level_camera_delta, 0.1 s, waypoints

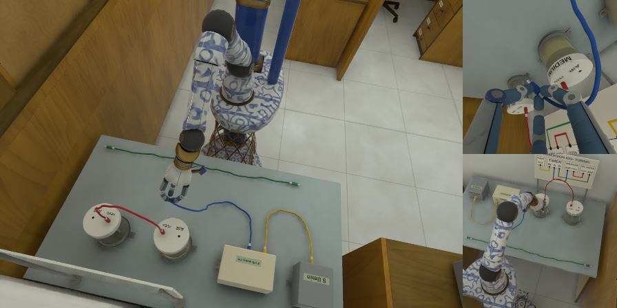R -150 893 360, -32 86 -41, 3 -42 -91, 11, tips 0 -21 146, 10 3 146, -9 3 146. Base. Camera 1102, 6 85 52, 100 -7 0

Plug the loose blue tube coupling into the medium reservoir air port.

R542485450466526487489t500501500i490500496m511498494 B500500500
